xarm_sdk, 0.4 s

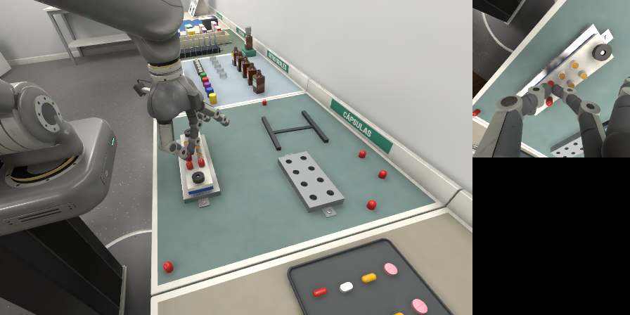R 350 -20 74, 0 0 -100, 74 68 0, 0, tips 0 -11 176, 30 123 159, 0 10 178, -30 124 157. Base. Camera 361 -472 407, 18 74 -65, 96 -28 -6
arm.set_servo_cartesian([349.7, -20.1, 73.6, 179.9, 0.0, 132.6])
arm.set_gripper_position(0)
arm.move_thumb(0.0, -11.4, 175.9)
arm.move_index(30.3, 123.0, 158.6)
arm.move_middle(0.0, 9.9, 178.5)
arm.move_ring(-30.3, 124.4, 156.8)
base.move(0.0, 0.0, 0.0)

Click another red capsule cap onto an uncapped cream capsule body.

arm.set_servo_cartesian([348.9, -20.4, 63.0, 180.0, 0.0, 132.6])
arm.set_gripper_position(2)
arm.move_thumb(0.0, -8.8, 174.0)
arm.move_index(30.3, 121.7, 159.8)
arm.move_middle(0.0, -0.1, 174.8)
arm.move_ring(-30.3, 119.5, 161.6)
